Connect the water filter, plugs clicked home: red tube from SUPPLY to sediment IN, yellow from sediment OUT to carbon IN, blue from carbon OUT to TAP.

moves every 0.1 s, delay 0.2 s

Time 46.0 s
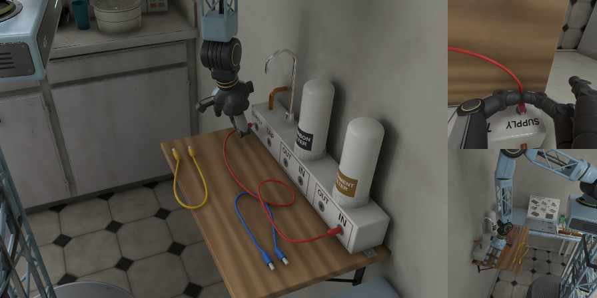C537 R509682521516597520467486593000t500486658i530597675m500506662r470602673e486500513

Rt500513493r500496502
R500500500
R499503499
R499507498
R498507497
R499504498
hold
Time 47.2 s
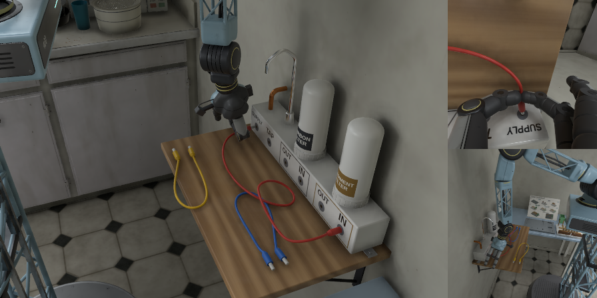C537 R509685520516597520467486593000t500486658i530595676m500506662r470595676e487502513

R505502503
R505501503500499500500m500478485
R502500503500497499500
R500499503500495499500t500513492
R499499503500494499500
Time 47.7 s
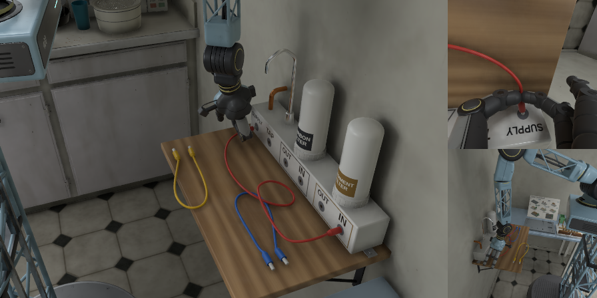C537 R511686521516597520466486593000t500486658i530595676m500506662r470595676e488503512

R500499503500495499500t500512493m500480486
R500499502500496499500t500509494i500503499m500484489r500502499
Rt500507496i500507497m500487492r500506497
Rt500505497i500511494m500491494r500511494
Rt500504498i500513493m500492496r500514492
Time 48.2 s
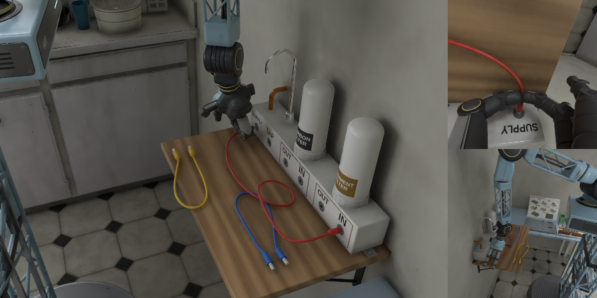C537 R511685522516596522458487590000t500486658i530596676m500506662r470596676e487503513

Ri500513492m500492495r500513492
Ri500510493r500511493
Ri500507495r500508495
R502499501i500505496r500505496
R504498502
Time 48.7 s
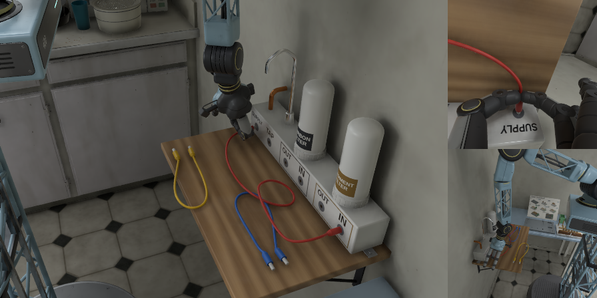C537 R511685522516596522458487590000t500485659i530613666m500506662r470613666e487503514

R506498503r500501499
R509499504i500501499r500502499
R510499504
R510499504i500501500
R512499506
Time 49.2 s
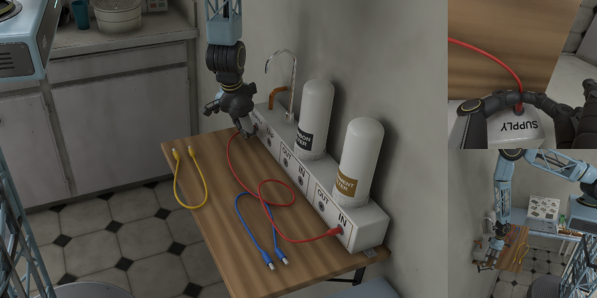C537 R512685522516596521458487590000t500485659i530617663m500505662r470618662e488503513

R514499507r500501499
R514499507
R511498505i500500499
R510497504i500501499r500499500
Ri500500499
